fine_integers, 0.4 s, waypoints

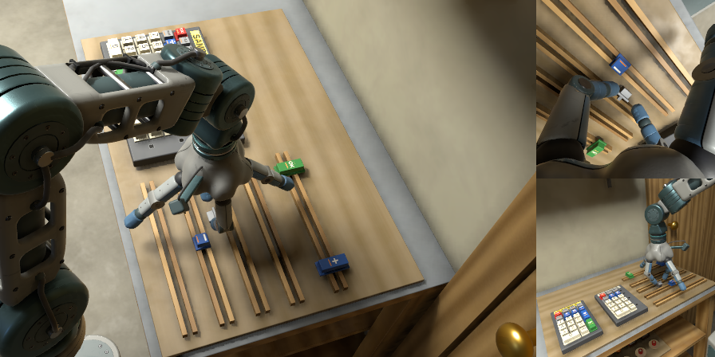R 453 173 52, 0 0 -100, -24 97 0, 33, tips 0 -26 157, 124 0 138, 0 26 158, -124 0 139. Camera 406 -337 865, 14 56 -82, 99 -10 10
45278,17261,5194,-3723,31147,-19,3293,0,-2595,15734,12394,0,13792,0,2598,15770,-12362,0,13852

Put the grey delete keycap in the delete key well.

45035,17210,5002,-3668,31186,31,3286,0,-2619,15782,12347,0,13838,0,2505,15768,-12326,0,13885
